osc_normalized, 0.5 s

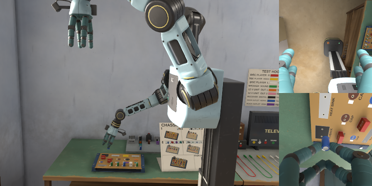R 447 -482 111, 40 4 -91, -9 100 0, 9, tips 19 -12 130, 19 13 130, -19 5 127, -19 -5 127. L 460 180 730, 0 0 -100, 0 -100 0, 112, tips 19 66 131, 19 -66 131, -19 -66 131, -19 66 131. Base. Camera 296 959 702, -4 -99 -17, -100 3 3

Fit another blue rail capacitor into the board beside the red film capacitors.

[0.058, 0.303, -0.057, -0.007, 0.006, 0.564, 1.00, 0.000, 0.000, 0.000, 0.000, 0.000, 0.000, 0.000, 0.000, 0.000, 0.000, 0.000, 0.000, 0.000, 0.000, 0.000, 0.000, 0.000, 0.000, -1.00, 0.000, 0.000, 0.000, 0.000, 0.000, 0.000, 0.000, 0.000, 0.000, 0.000, 0.000, 0.000, 0.000, 0.000, 0.000]
